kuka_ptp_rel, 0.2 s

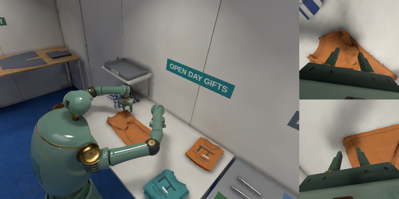R joints 111 30 -84 77 -131 116 97, 649 -183 73, 7 0 -100, -100 -2 -7, 44. L joints 106 30 -74 90 125 -125 -49, 613 150 83, 12 0 -99, 50 -86 7, 57. Torso joints 151. Base. Camera -35 -826 997, 56 61 -56, 76 -65 5

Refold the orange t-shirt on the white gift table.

L: PTP_REL {A1 0.79, A2 -0.34, A3 -1.49, A4 -0.80, A5 0.18, A6 1.61, A7 6.42}
